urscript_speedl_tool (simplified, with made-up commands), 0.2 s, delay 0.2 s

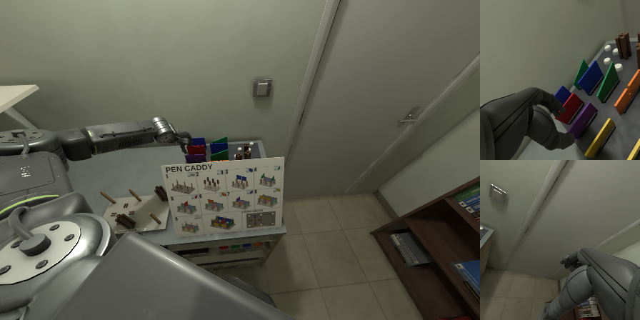R 428 115 253, 0 100 0, 39 0 92, 81, tips 13 -10 103, 18 89 104, 3 90 105, -11 90 102, -24 88 86. L -246 527 535, 0 100 -1, -16 -1 -99, 35, tips 13 -15 105, 20 -63 105, 5 -63 105, -8 -34 55, -18 -33 50. Base. Head 23 49. Camera 678, 0 75 66, 100 0 0

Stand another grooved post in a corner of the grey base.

right: speedl(in_tool([-0.002, 0.000, 0.000, 0.00, 0.00, 0.00]), a=5)
right: rq_move(0)
right: set_thumb([0.000, 0.000, 0.000])
right: set_index([0.000, 0.000, 0.000])
right: set_middle([0.000, 0.000, 0.000])
right: set_ring([0.000, 0.000, 0.000])
right: set_little([0.000, 0.000, 0.000])
left: speedl(in_tool([0.236, 0.006, 0.010, 0.00, 0.00, -0.70]), a=5)
left: rq_move(142)
left: set_thumb([0.000, 0.000, 0.000])
left: set_index([0.000, 0.000, 0.000])
left: set_middle([0.000, 0.000, 0.000])
left: set_ring([0.000, 0.000, 0.000])
left: set_little([0.000, 0.000, 0.000])
set_base([0.000, 0.000, 0.00])
set_head([0.00, 0.00])
